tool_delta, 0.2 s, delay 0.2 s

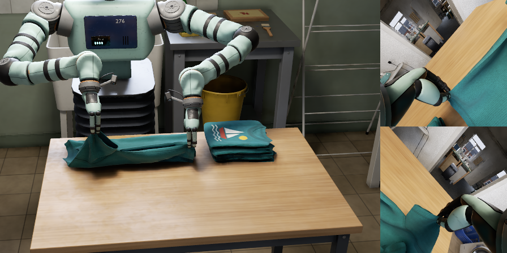R -271 788 1494, 0 100 -3, 16 -3 -99, 0, tips 13 38 102, 17 46 105, 3 46 104. L 17 861 1549, 0 100 2, -12 -2 99, 0, tips 12 -35 103, 17 -47 105, 4 -44 103. Base. Camera 941, 1 46 89, 100 -2 0

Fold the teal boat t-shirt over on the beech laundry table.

R499511513504500501500t502510496i500491497m500497499 L501481520494500500500t503489496i499511495m500501500 B500500500
